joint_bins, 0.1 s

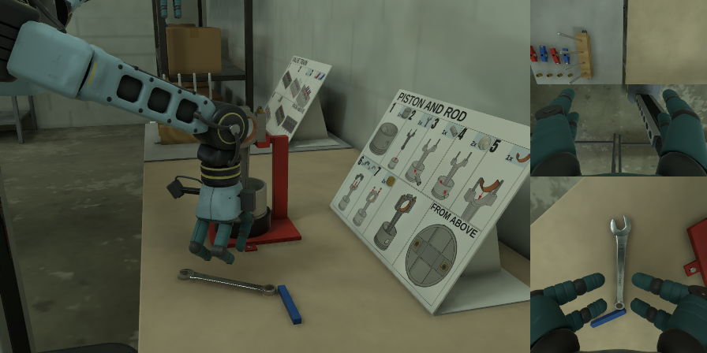R joints 76 79 -103 100 81 -64 -35, 410 -419 46, 1 -1 -100, 52 86 -1, 28, tips 19 -23 109, 19 22 109, -19 22 109, -19 -22 109. L joints 147 72 -115 107 -65 113 -53, 376 345 422, 0 0 -100, 0 -100 0, 112, tips 19 66 131, 19 -66 131, -19 -66 131, -19 66 131. Torso joints 740. Base. Camera 328 -1081 416, 21 92 -33, 98 -22 0

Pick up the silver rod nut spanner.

128 128 128 128 128 128 128 65 128 128 128 128 128 128 128 128 128 128 128 128 128 128 128 128 128 128 128 255 128 128 128 128 128 128 128 128 128 128 128 128 128 128 128 128
